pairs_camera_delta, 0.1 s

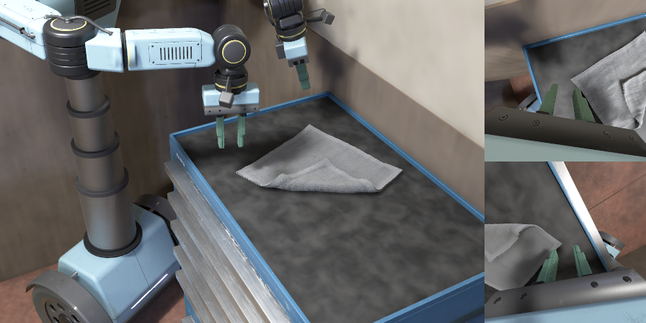R -24 -44 1233, -1 86 50, -99 7 -13, 30. L 148 -194 1384, 27 75 60, -1 63 -78, 30. Camera 797, 0 -80 -60

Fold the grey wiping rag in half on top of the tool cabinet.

R: position x=+6 y=+17 z=+12 rotation rx=-1.5 ry=+7.1 rz=+4.7 | L: position x=+9 y=+28 z=+10 rotation rx=-0.5 ry=-3.0 rz=-6.0
